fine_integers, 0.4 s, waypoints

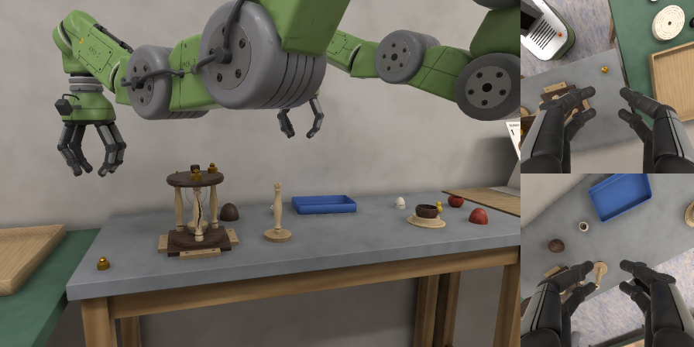R 543 -193 262, 0 0 -100, -80 -60 0, 37, tips 18 -27 147, 18 26 147, -18 26 147, -18 -26 147. L 622 304 212, 0 0 -100, 67 75 0, 34, tips 18 25 146, 18 -25 147, -18 -25 147, -18 25 146. Base. Camera -131 440 334, 79 -58 -20, -60 -80 -1
54274,-19267,26207,-28060,14068,-6,3655,1842,-2655,14669,1842,2600,14673,-1842,2601,14674,-1842,-2598,14673,62190,30444,21163,11201,29310,57,3405,1838,2496,14641,1842,-2509,14670,-1842,-2461,14681,-1842,2518,14646,0,0,0

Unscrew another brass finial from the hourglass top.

54275,-19367,26185,-28051,14064,4,3691,1842,-2673,14672,1842,2633,14681,-1842,2634,14681,-1842,-2632,14681,59821,20534,22096,17655,25987,-22,3383,1838,2527,14672,1842,-2485,14678,-1842,-2491,14688,-1842,2506,14657,-4,2,-1
